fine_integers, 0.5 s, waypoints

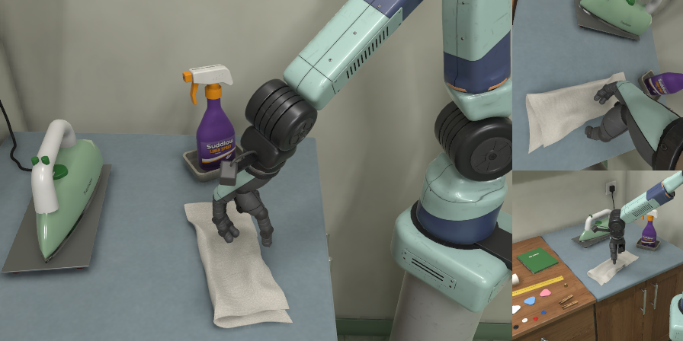R 184 393 63, -29 -6 -95, 93 21 -30, 57, tips 15 11 124, 24 83 126, 7 83 125, -10 40 66, -21 39 59. Camera -288 812 635, 60 -56 -57, -68 -73 0
18388,39333,6318,-18338,-22863,3495,5700,1540,1104,12430,2379,8315,12570,674,8292,12506,-998,4034,6570,-2119,3934,5939

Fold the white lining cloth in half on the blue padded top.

7055,40658,4785,-17674,-23286,3739,5743,1550,1093,12429,2382,8315,12572,679,8387,12510,-1003,4033,6542,-2088,3937,5942
